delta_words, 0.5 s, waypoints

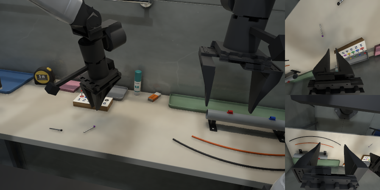R 170 182 313, -2 100 -1, -98 -2 17, 75. L -120 330 511, 14 96 24, -78 -4 62, 19. Camera 382, 3 49 87, 100 -7 0

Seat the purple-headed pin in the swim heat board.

R down 1 tipright 1 L right 5 down 19 near 35 tipnear 13 cw 4 tipleft 9 open 3
